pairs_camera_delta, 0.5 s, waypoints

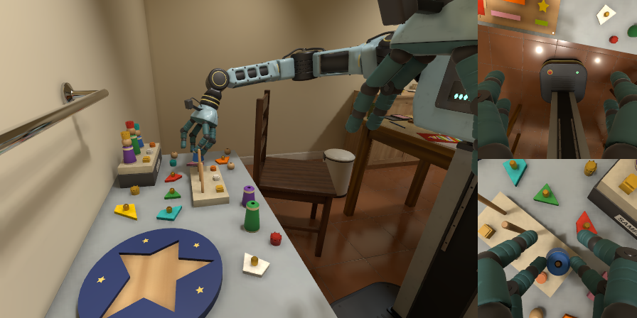R -138 -35 736, -31 95 -3, -80 -25 55, 42, tips 19 -29 131, 19 29 131, -19 22 134, -19 -21 133. L 188 -25 248, -2 92 39, -39 -37 84, 112, tips 19 66 131, 19 -66 131, -19 -66 131, -19 66 131. Base. Camera 368, 2 -92 -39

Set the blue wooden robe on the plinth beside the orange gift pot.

R: position x=-1 y=+35 z=+15 rotation rx=+0.1 ry=+0.0 rz=+0.2 grip=+1 thumb thumb_x=+0 thumb_y=+0 thumb_z=+0 index index_x=+0 index_y=+0 index_z=+0 middle middle_x=+0 middle_y=-4 middle_z=-1 ring ring_x=+0 ring_y=+4 ring_z=-1 | L: position x=+0 y=+0 z=+0 rotation rx=-0.1 ry=+0.0 rz=+0.0 | base forward=+0 left=+0 turn_left=+0.0
